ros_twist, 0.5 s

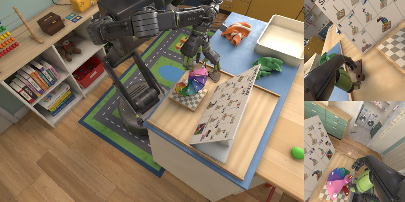R 421 29 1031, 16 2 -99, 9 -100 -1, 46, tips 15 16 124, 24 78 126, 6 77 125, -10 41 66, -21 39 60. L 402 233 821, 0 0 -100, -98 -20 0, 41, tips 15 -19 124, 23 -75 125, 6 -75 125, -10 -40 66, -21 -39 59. Base. Camera 786 -518 1713, -43 33 -84, 67 74 -6

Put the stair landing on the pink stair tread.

right_twist: {linear: {x: 0.000, y: 0.000, z: 0.000}, angular: {x: 0.00, y: 0.00, z: 0.00}}
right_gripper: {position: 0.046}
right_thumb: {thumb_x: 0.000, thumb_y: 0.000, thumb_z: 0.000}
right_index: {index_x: 0.000, index_y: 0.000, index_z: 0.000}
right_middle: {middle_x: 0.000, middle_y: 0.000, middle_z: 0.000}
right_ring: {ring_x: 0.000, ring_y: 0.000, ring_z: 0.000}
right_little: {little_x: 0.000, little_y: 0.000, little_z: 0.000}
left_twist: {linear: {x: 0.000, y: 0.000, z: -0.051}, angular: {x: 0.00, y: 0.01, z: -0.05}}
left_gripper: {position: 0.009}
left_thumb: {thumb_x: 0.000, thumb_y: -0.010, thumb_z: 0.001}
left_index: {index_x: 0.000, index_y: 0.013, index_z: 0.001}
left_middle: {middle_x: 0.000, middle_y: 0.018, middle_z: 0.000}
left_ring: {ring_x: 0.000, ring_y: 0.000, ring_z: 0.000}
left_little: {little_x: 0.000, little_y: 0.000, little_z: 0.000}
cmd_vel: {linear: {x: 0.000, y: 0.000}, angular: {z: 0.000}}
